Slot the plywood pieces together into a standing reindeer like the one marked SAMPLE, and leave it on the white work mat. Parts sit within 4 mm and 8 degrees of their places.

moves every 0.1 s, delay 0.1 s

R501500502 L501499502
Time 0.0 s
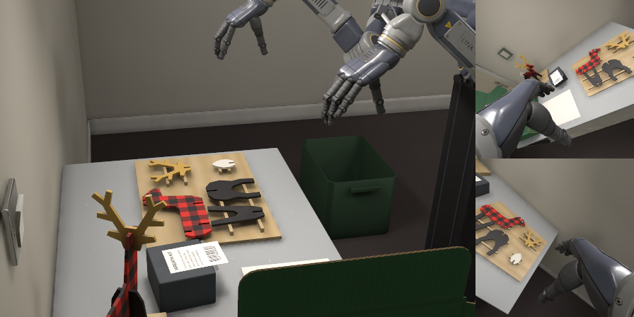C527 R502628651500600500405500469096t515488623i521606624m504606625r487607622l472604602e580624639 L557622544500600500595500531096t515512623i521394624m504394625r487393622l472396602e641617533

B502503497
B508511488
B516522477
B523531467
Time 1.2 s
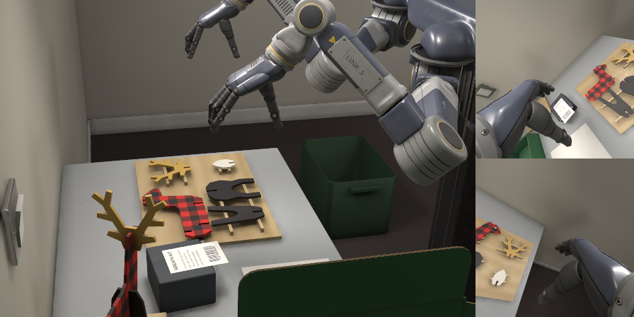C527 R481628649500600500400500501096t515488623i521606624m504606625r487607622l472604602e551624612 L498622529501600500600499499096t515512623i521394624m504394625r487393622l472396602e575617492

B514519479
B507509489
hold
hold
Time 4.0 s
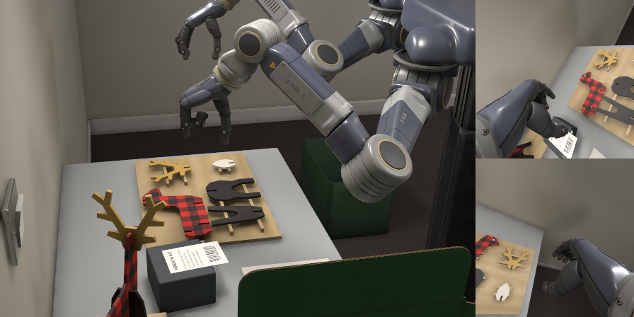C527 R474627643501599488400502507053t515513624i521580626m504581625r488581622l473585609e546620610 L481637541503600501590498457042t515494625i515418626m506457574r490460566l479461559e557628494

R489497489492501500500t501513498i500494499m500497499r500496500l500494500 L479531528500525500500l500500501e480514516
R489497489491501500500t500502500i500497500m500497500r500498500l500495500 L480532528500525500500t500500499m500500501r500500501l500500501e478513519
R490498490491501500500t500502500i500497500m500498500 L482533529501524500500e478513521
R490498490492502500500t500511498i500492499m500495499 L485535529501524501500e479514522
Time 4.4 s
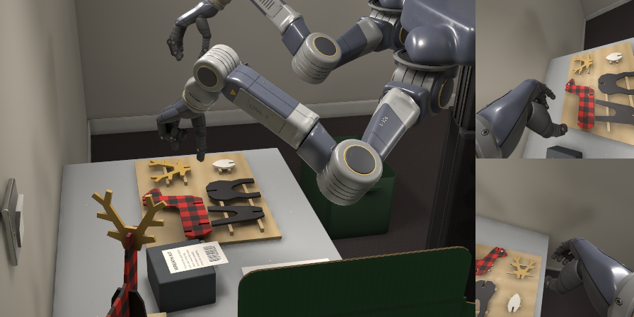C527 R469626638501597476400503508042t515520624i521576625m504577625r488577622l473578609e545617611 L473649552505600501571497429040t515491624i515416626m506457574r490459566l479461560e550632500

R490498490492502500500t500502500i500498500m500499500 L487536530500525502500e480513523
R489498489492501500500t500497500i500501500m500499500 L489537530500525502500e480511525
R489498490492501500500m500500501 L489537531501525502500e479509528
R489498491492501500500 L489538531501525502500
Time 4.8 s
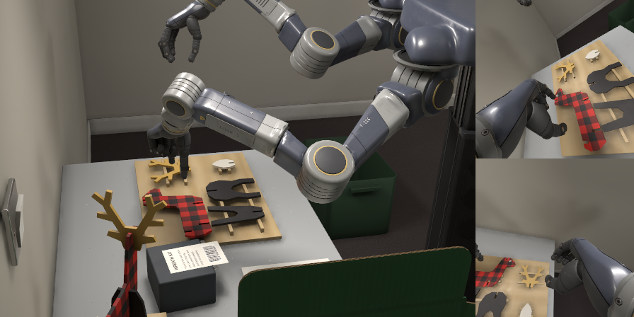C527 R463625632501593463401505510040t515520624i521575625m504576625r488576622l473578609e544613612 L465668567503600500534499406039t515490624i515416626m506457574r490460566l479461560e538638514

R490498491492501500500 L491535528500523502500
R492498492493502500500 L493530524500519502500
R495498494495501500500 L494522519500515502500
R497498496497500500500 L497514513500510502500
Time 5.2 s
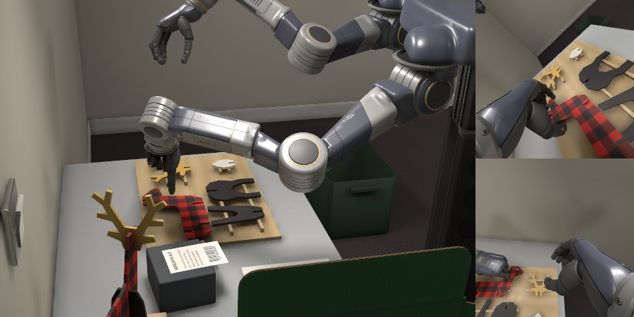C527 R458625628501589454401507511042t515519624i521575625m504575625r488576622l473578609e543612613 L461683578501600500505500400039t515490624i515416626m506457574r490460566l479461560e530640527

R499499499498501500500 L499507507500506501500
hold
hold
hold
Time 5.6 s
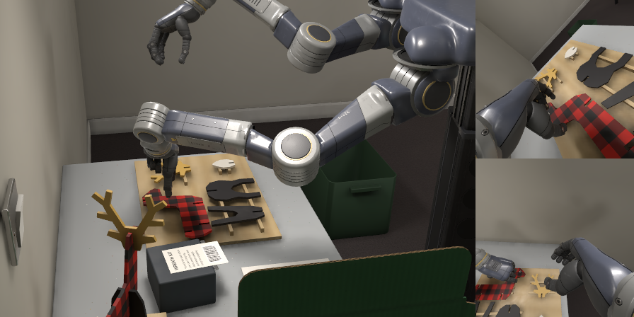C527 R458624627501588452401507511042t515519624i521575625m504575625r488576622l473578609e542612613 L461685579501600500499500400039t515490624i515416626m506457574r490460566l479461560e529640529

L501499501
hold
hold
R502499502 L502498502
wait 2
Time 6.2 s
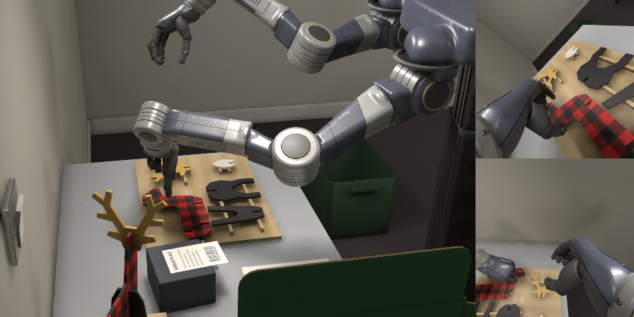C527 R458624627501588453401507511042t515519624i521575625m504575625r488576622l473578609e542612613 L461684580500600500500500400039t515490624i515416626m506457574r490460566l479461560e529640529

R502499501
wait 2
L501502501
L501506501
L502511501
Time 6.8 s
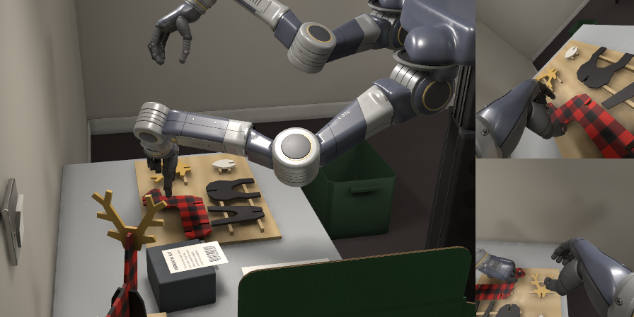C527 R458624627501588453401507511042t515519624i521575625m504575625r488576622l473578609e543612613 L461685580500600500500500400039t515490624i515416626m506457574r490460566l479461560e529640529

L502515500
L501517500
L501516501500500501500
L501512501
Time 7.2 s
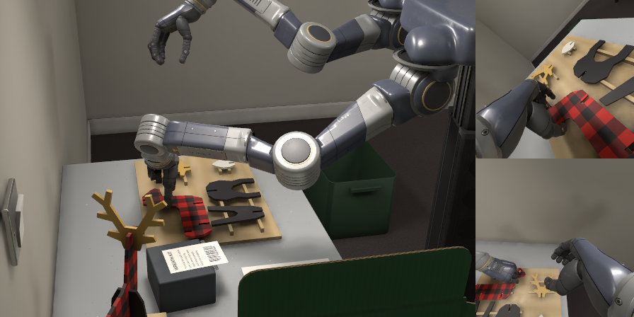C527 R458624627501588453401507511042t515519624i521575625m504575625r488576622l473578609e543612613 L461692579500600500500500400039t515490624i515416626m506457574r490460566l479461560e530642531

L501507500
L501503500
hold
L502499501
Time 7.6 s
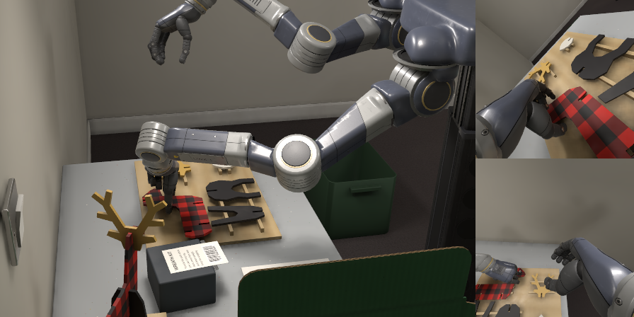C527 R458624627501588453401507511042t515519624i521575625m504575625r488576622l473578609e543612613 L460696579500600500500500400039t515490624i515416626m506457574r490460566l479461560e530644531

hold
Lt500494501i500503500
Li500504500
Lt500495500i500504500
Lt500497500i500504500
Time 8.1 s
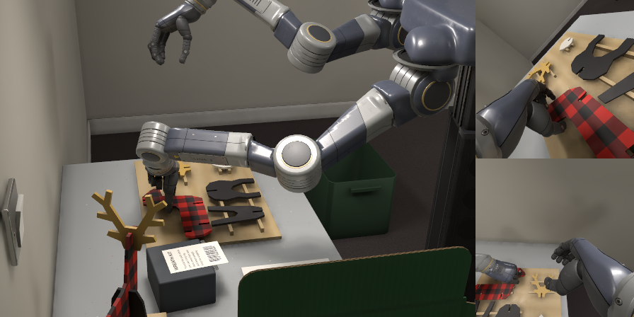C527 R458624627501588453401507511042t515519624i521575625m504575625r488576622l473578609e543612613 L461695579500600500500500400033t515485625i515419626m506457574r490460566l479461560e530644531

Lt500497500i500505500
Lt500497500i500505500
Lt500496500i500506500
Lt500500499i500501500
Lt501489498i501512498m500500499r500500498l500500499
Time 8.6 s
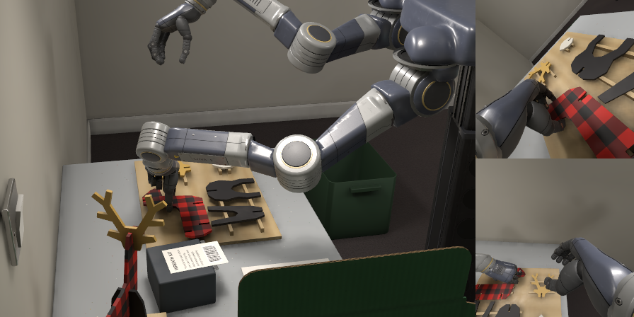C527 R458624627501588453401507511042t515519624i521575625m504575625r488576622l473578609e543612613 L461695579500600500500500400027t515483625i515424626m506457574r490460566l479461560e530644531

Lt502477495i503523494m500500497r500500497l500500497
Lt503468491i504531490l501500497
Lm500500497r500500497
Lt502468490i503531490m500500497r500500497l501499497
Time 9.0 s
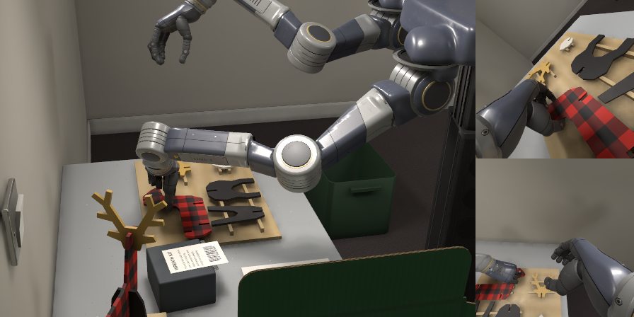C527 R458624627501588453401507511042t515519624i521575625m504575625r488576622l473578609e543612613 L461695579500600500500500400024t515481624i516426625m506457572r490460564l479461557e530644531

Lm500500497r500500497
Lt503469491m500500497r500500497l500500498
Lm500500497r500500497l500500498
hold
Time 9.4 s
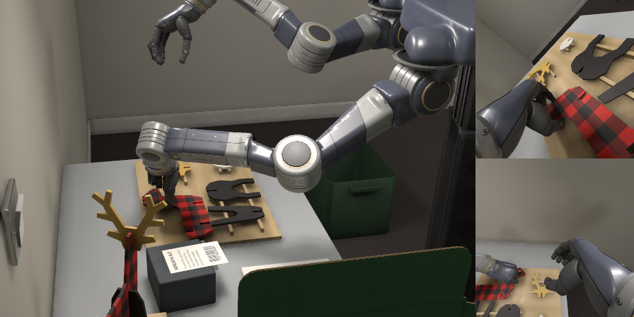C527 R458624627501588453401507511042t515519624i521575625m504575625r488576622l473578609e543612613 L461695579500600500500500400024t515480624i514426625m506457567r490460560l479460554e530644531

Lm500500497r500499497l500499498
L501498501
L501496501
L501494501t501468490m500499498r499499499l500499499e498494499
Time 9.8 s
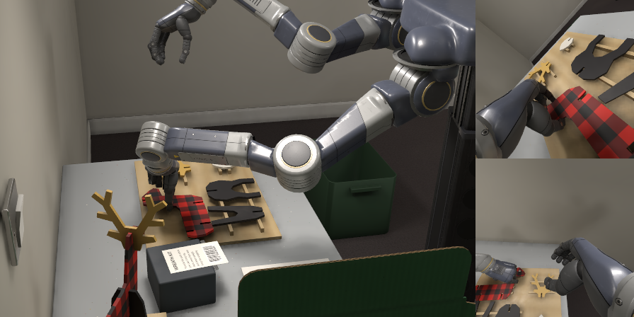C527 R458624627501588453401507511042t515519624i521575625m504575625r488576622l473578609e543612613 L460695579500600500500500400024t516481624i514426625m506457564r491459557l479459552e530644531

L502488501
R501499500 L502481501499500501500
R500500496 L503475504499502504500r500498499
R498501491 L503471508498505508500
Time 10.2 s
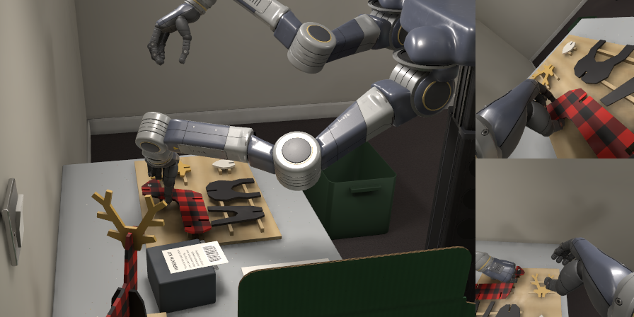C527 R458624626501588452401507511042t515519624i521575625m504575625r488576622l473578609e543612613 L461687580497600500498500400025t514480624i514426625m506456563r490458556l478458551e530641528

R496503486501500500500 L505471512496507513500
R494504481 L506473515495509517500
R493505478501500500500e503500497 L506475517495511520500e504496490
R492505476502500500500 L506476519495512522500e503495491
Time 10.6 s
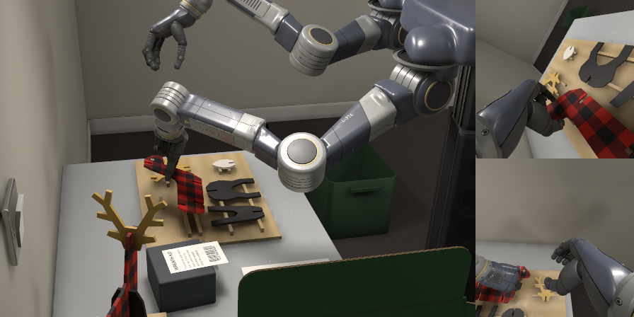C527 R455626618501589454401507511042t515519624i521575625m504575625r488576622l473578609e544612612 L461675586472596495486491401025t514480624i514426625m506455563r490457556l478458551e532640524

R492505475502500500500 L506476520495512522500
R492505475 L506477519494512522500
R492505476501500500500 L502481516494511523500
R492505477502500500500 L498484513495510524500
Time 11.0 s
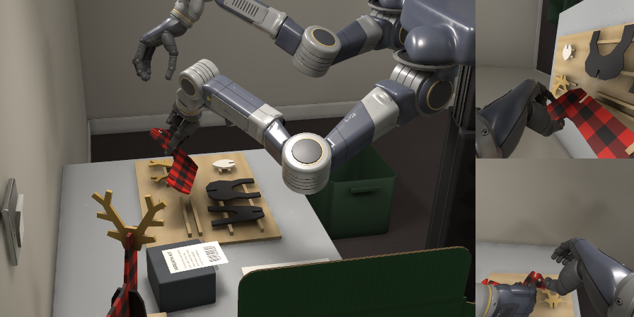C527 R450629606502590456401507511042t515519624i521575625m504575625r488576622l473578609e545613611 L461665594440580495474475407025t514480624i514426625m506455563r490457556l478458551e534639521

R492504479 L495489509495510524500
R493504480501500500500 L491492506496509524500e507506493
R494504481501500500500 L488495504496508524500
R494503481501500500500 L487496503496508525500
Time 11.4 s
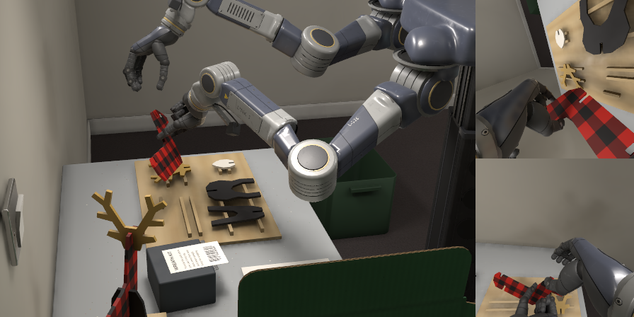C527 R447631597502591458401508511042t515519624i521575625m504575625r488576622l473578609e544613612 L456661597414552501474459412025t514480624i514426625m506455563r490457556l478458551e537642517

R494503481501500500500 L487496503496508525500
R494503482 L487495503496507524500
R495502485501501500500 L488492504496506520500
R497502488 L490488506497505516500
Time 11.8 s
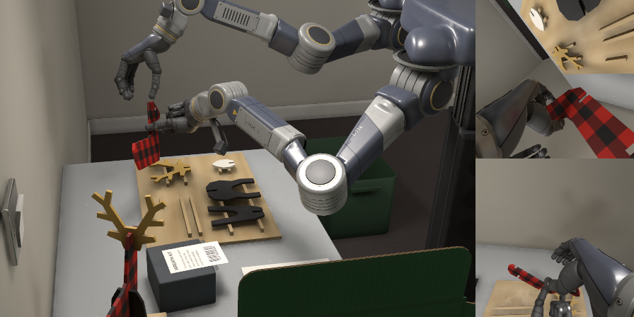C527 R443633588503592460401508512042t515519624i521575625m504575625r488576622l473578609e541612615 L449657598402519509482446418025t514480624i514426625m506455563r490457556l478458551e541648516

R498502492 L494482509498504511500
R500501497 L497478511499502506500
R501499500 L499477510499501503500
L501480509
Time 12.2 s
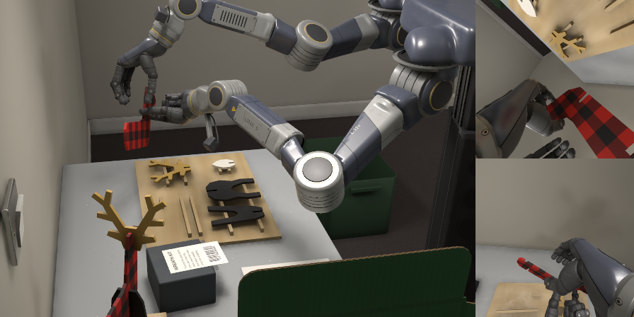C527 R442634586503592460401508512042t515519624i521575625m504575625r488576622l473578609e541611616 L447648602401508513485442420025t514480624i514426625m506455563r490457556l478458551e538645518

R502499501 L501484508
L501490505
L501495503
hold
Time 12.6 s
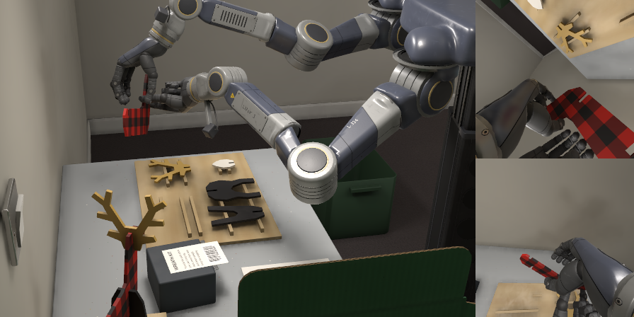C527 R442634586503592460401508512042t515519624i521575625m504575625r488576622l473578609e541611616 L447643604401508513485442420025t514480624i514426625m506455563r490457556l478458551e536642519

hold
Rt500504501i500496500m500495500r500495500l500496500 L501496502
Ri500495500l500495500 L501492504500499500500
Rt500505500i500495500m500495500r500495500l500495500 L501486506499498499500
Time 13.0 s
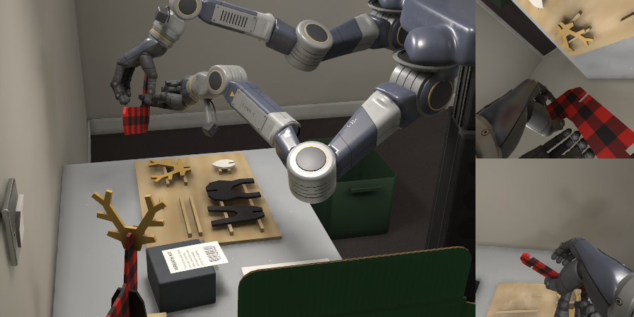C527 R442634586503592460401508512036t515521625i521572625m504572626r488573622l473574609e541611616 L446642604401508512485442420025t514480624i514426625m506455563r490457556l478458551e535642520

Rt500505500i500495500m500495500r500495500l500495500 L501482508
Rt500505500i500495500m500495500r500495500l500495500 L501483508499499499500e490484506
Rt500504500i500495500m500494500r500495500l500495500 L501485507499499499500
Rt500505500i500495500m500494500r500495500l500495500 L501491505500499499500
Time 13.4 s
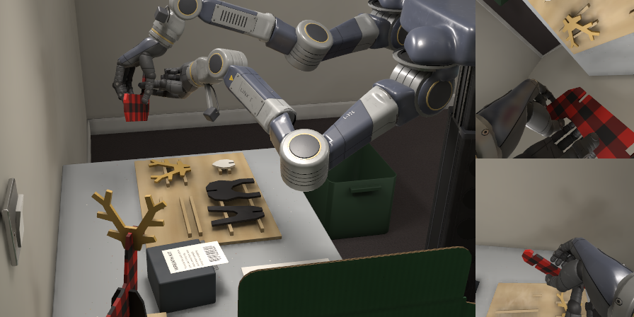C527 R442634586503592460401508512024t515527625i521566625m504566626r488567622l473568609e541611616 L446635607401510510486441420025t514480624i514426625m506455563r490457556l478458551e531636522

Rt500505500i500495500m500494500r500495500l500495500 L501495502
Rt500505500i500495500m500494500r500494500l500495500
Rt500505500i500495500m500494500r500494500l500495500 L501499501
Rt499505500i500495500m500494500r500494500l500495500
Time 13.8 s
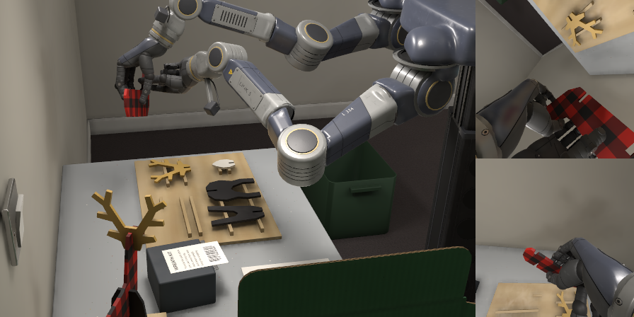C527 R442634586503592460401508512013t516532625i521561625m504559626r488561622l472563609e541611615 L446634608401511510486442420025t514480624i514426625m506455563r490457556l478458551e531635522

Rt499505500i500495500m500494500r500494500l500495500
Rt500505500i500495500m500494500r500494500l500495500
Rt500502500i500495500m500499499r500495500l500495500
Rt500502499i500496500m500497499r500495499l500495500
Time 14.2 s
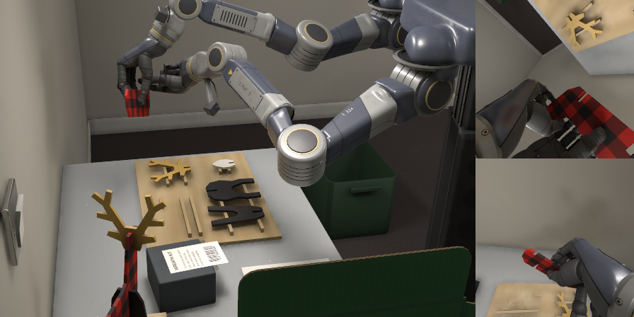C527 R442634586503592460401508512004t515535625i521555626m504554627r487554622l472557609e541611616 L446634608401511510486442420025t514480624i514426625m506455563r490457556l478458551e531635522

R502499501t501514495i500495497m500495497r500497499l500494500
Rt503526490i499490495m500492497r501496498
Rt504534484i499487493m501491495r501495498l501498499
Rt504532485l502496499
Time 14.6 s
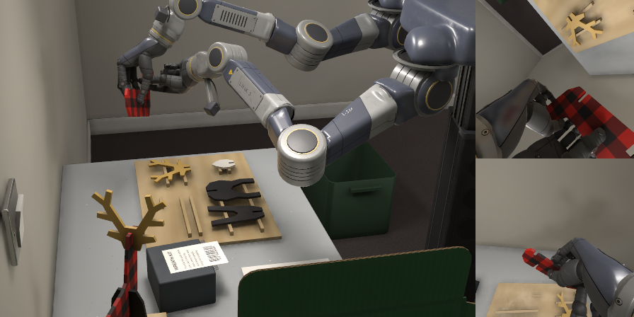C527 R442634586503592460401508512000t515537624i521552625m504553626r487553622l471553610e541611616 L446634608401511510486442420025t514480624i514426625m506455563r490457556l478458551e531635522

R503499501i499486494m501490495
Rr501494497l502497499
Rl502496498
hold
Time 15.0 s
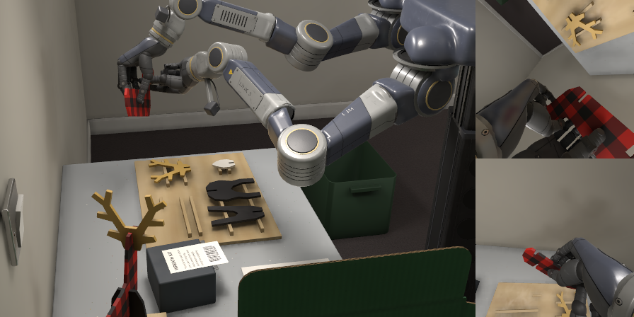C527 R442634586503592460401508511000t515537624i523552625m504552626r487552622l472552610e541611615 L446634608401511510486442420025t514480624i514426625m506455563r490457556l478458551e531635522

hold
Lt501484497i503516497
Lt499500500i500501500
Lt500501500i500499500
Lt500502500i500497500
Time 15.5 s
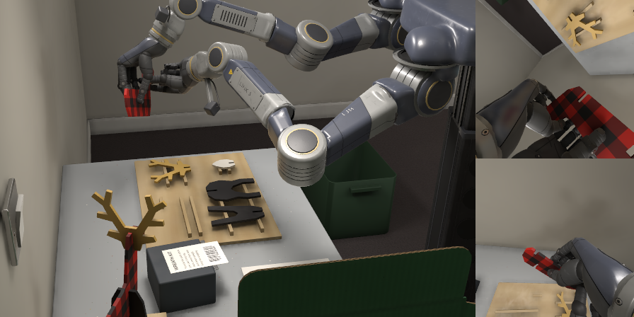C527 R442634586503592460401508511000t515537624i523553625m504552626r487552622l472552609e541611615 L446634608401511510486442420027t514482624i514425625m506455563r490457556l478458551e531635522

Ri497484492r500497499l501499500 Lt501504500i500495500
Lt501509500i500492500m500501503r500501502l500501501
Lt501510500m500500506r500504504l500501504
Li501496500m500500506r500501505l500501503
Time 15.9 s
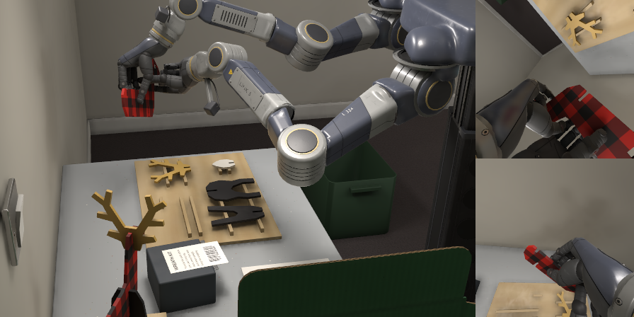C527 R443634586503592460401508512000t517537624i524553625m504552625r487551621l474550609e541611615 L446634608401511510486442420037t515489624i514418625m506456566r490458558l478459552e531635522

Lt501501500m500500506r500501503l501501505
Lt500498500m500500505r500499504l500500503
Rt501531486r501496498l499500500 L503499501m500500504l500500503
L504499501m500500503r500500503l500500502
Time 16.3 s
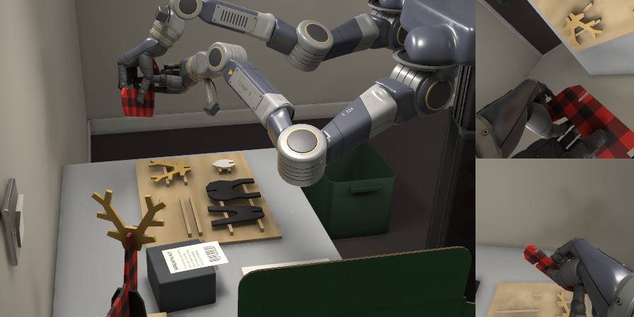C527 R443634586503592460401508512000t517537624i524553625m504552625r487551621l474550609e541611615 L446634608401511510486442420039t515490624i515417625m506456572r490459562l478460557e531635522

L507499501t500499500r500500502
L512498500
L518497499r500501501l501500501
L523498499r500501501
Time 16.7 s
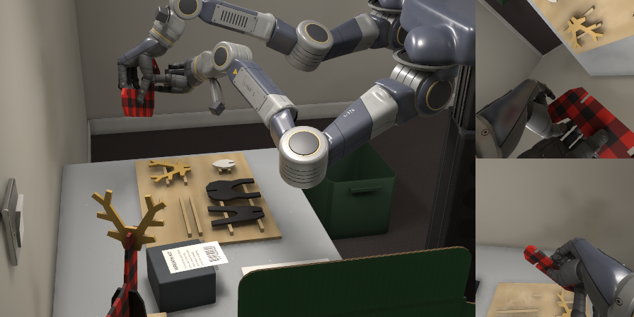C527 R442634586503592460401508512000t517537625i524553625m504551625r487550621l473550609e541611615 L451633607401511510486442420038t515489624i515417625m506456574r490459565l478460559e532636520

R502498502499501501500 L525501500502498498500r500501501l501501501
R502497504498502501500 L524504502505496495500
R502496506496503500500 L520509505508494492500
R502495507493505500500 L515517508511492489500
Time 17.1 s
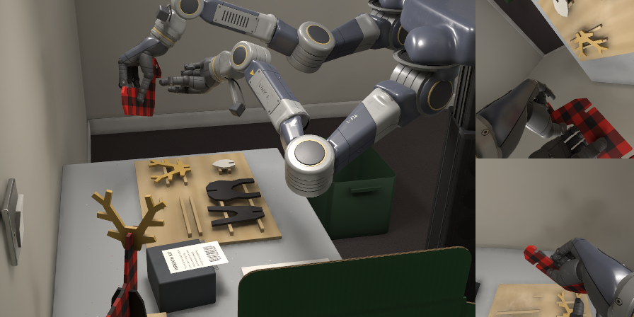C527 R443633587501590457401508515000t517537625i524553625m504551625r487550621l473550609e542612614 L461636607402517505487449415038t515489624i515417625m506456574r490460566l479461560e535641520

R502494508492506500500t500531485i495483492m501492496l500499500e504501496 L511522510513490487500
R502493509492507501500e505500494 L509524511515488485500
R502492510491507501500 L509525511516487485500
R502493509491507500500 L509526510516487485500
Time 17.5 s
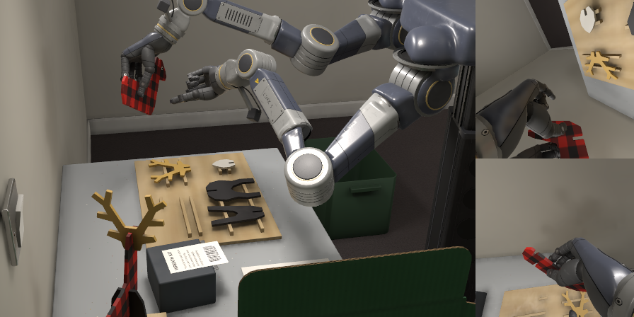C527 R442630589496585447403509523000t516536625i527551624m504551625r487551621l473550609e544612612 L465646611407536496492469405038t515489624i515417625m506456574r490460566l479461560e536648525

R502494509491507500500i493484492l501498499 L508525510517488484500
R502494509491507501500 L507525510517488484500
R502494509491507501500 L506525509516487485500
R502493509492507500500t502532484i499485493r501498499 L505522508515486486500
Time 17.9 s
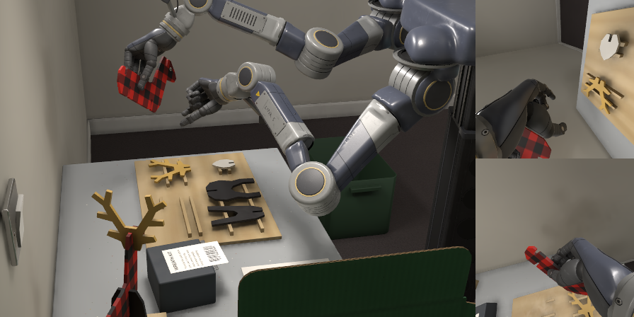C527 R442627593488575435406513533000t515537624i520553625m504551625r488549621l473548608e547614609 L468660615422562491509497400038t515489624i515417625m506456574r490460566l479461560e541661534

R502493508492506500500i500486493 L502519507514484487500
R502494507492506501500 L500516506512483487500e502509515
R502495507493506501500t501532485i496483491r500498499 L498513504511481488500e499505515
R502495507494505500500t501530486i498482492 L496511502511480489500
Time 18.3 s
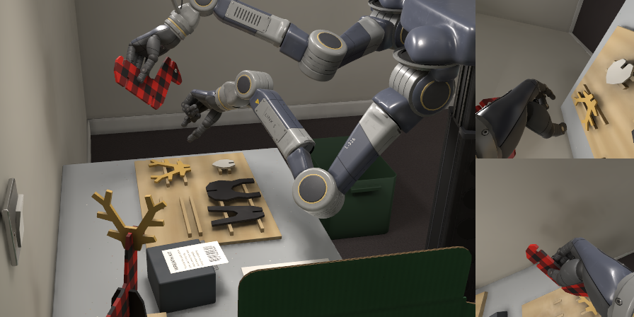C527 R442624595481567428410516540000t515538624i520555625m504552626r488550621l473548608e549614607 L469669617439578486536512408038t515489624i515417625m506456574r490460566l479461560e542666541

R502495507493505500500 L495510502510479489500
R503495506493505500500 L495510502510479488500
R503495506494505500500i496482491 L495509501510480488500
R502495507494505501500 L495509501510480489500
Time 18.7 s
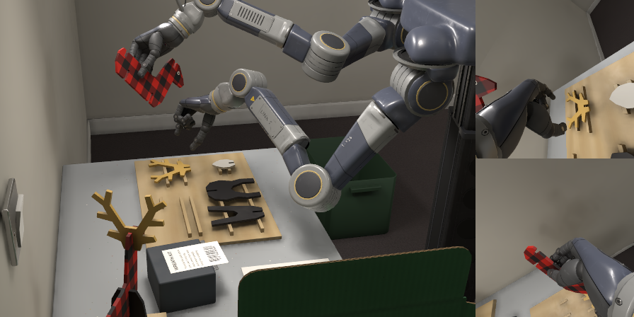C527 R443622598475560424413521545000t515537624i523553625m504551626r488550621l473549609e550614606 L467674617460590483566516426038t515489624i515417625m506456574r490460566l479461560e541667548

R501495507493505501500e502497498 L495510501510479489500
R502495506493505500500i500485493 L495510500510479489500
R502494506493505500500t503531485i502486494 L495510500510479489500
R502494506494506501500 L495510500510479489500
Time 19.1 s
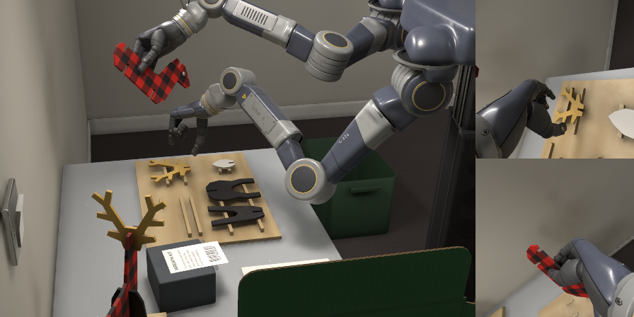C527 R443620600469551420417525549000t514538624i518554625m504552626r488550621l473548608e552614605 L465679617481598488588511454038t515489624i515417625m506456574r490460566l479461560e540666555

R502495506494505501500 L496510500509481489500
R502496504495504500500i498482492l499500500 L496508500508484491500
R502497504496503500500 L497506500506487493500
R502498503497502500500 L499504500504491495500
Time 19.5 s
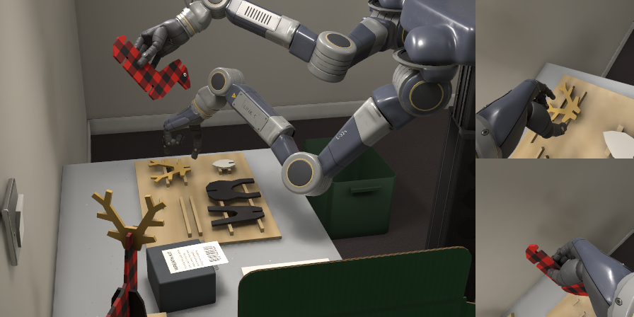C527 R443618602463544419420529552000t515538624i521554625m504552626r488550621l473548609e553614603 L463683617498600498598502479038t515489624i515417625m506456574r490460566l479461560e538665559

L500502500502495498500
R501498501499501500500
L501499500500500500500
hold
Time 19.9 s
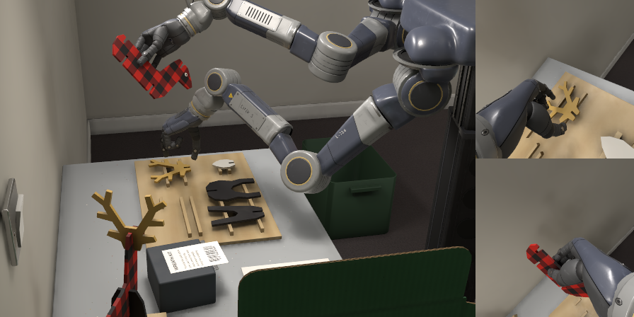C527 R442618602461543418421530553000t515538624i520554625m504552626r488550621l473548609e554614603 L463684617500600500599500484038t515489624i515417625m506456574r490460566l479461560e538665560

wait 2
L501502501t500496500i500505500
L501506501t500495500i500506500
L501512500
L501516500t500496500i500504500e504504496
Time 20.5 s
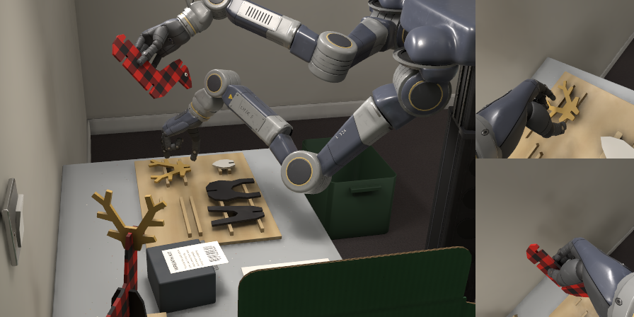C527 R442618603462543418421530553000t515538624i520554625m504552626r488550621l473548609e554614603 L463686617500600500599500483032t515486624i515422625m506456574r490460566l479461560e539666560

Rt501530486i500483492r500499500 L501517499t500501500i500501500
L501517499500501500500t500496500i500505500m500500499r500500499l500500499
Ri498482491 L501513500t500498500i500501500m500501500r500500501l500499500
Ri493482491r501497499l501499500 L501508500t500496500i500503500m500500499r499500500l500499500
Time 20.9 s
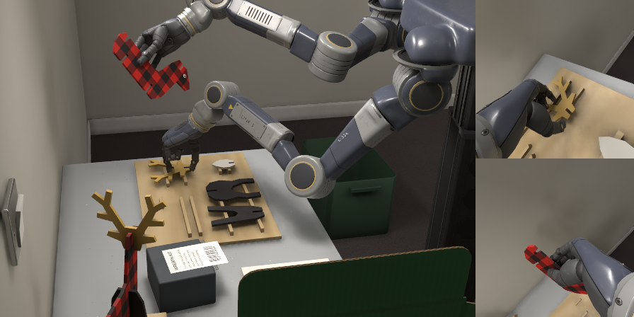C527 R442618602462543418421530553000t515537625i527552625m504552626r488551622l472549609e553614603 L463694617500600500598500483027t515483624i515425625m506456574r490460565l479461559e541668559

Lt500499500i500499500m500500501r500500501l500500501
Rt503531485i501486494l502499500
Ri499485493
hold
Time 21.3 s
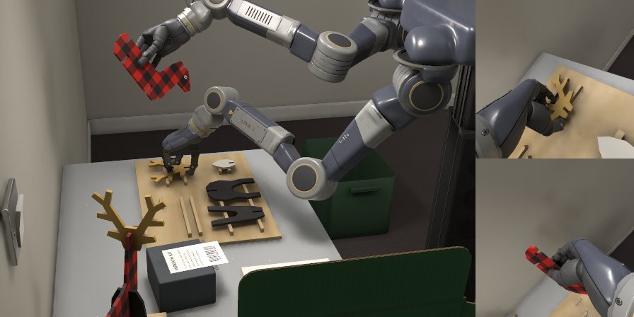C527 R442618603462543418421530553000t514537624i522553625m504552626r488551622l473549609e554614603 L463695617500600500598500483025t515481624i515425625m506457574r490460566l479461560e541668559

Rt503531485i498484492l500499499
hold
Ri497483492 Lt500495500i500504500
Ri493483491
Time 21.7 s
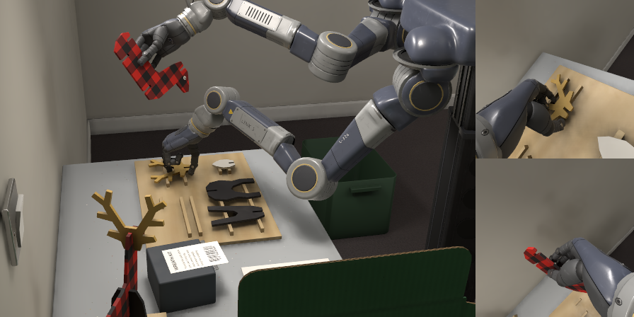C527 R442618603462543418421530553000t515536625i527551624m504551625r488551622l473549609e553614603 L463695617500600500598500483025t515481624i515425625m506457575r490460566l479461560e541668559

Rt503533485i495484492 Li500504500
Ri502487495r500498499 Lt500496500i500504500
Ri500486494 Lt500496500i500504500
Rt504531485i498483492 Lt500496500i500504500
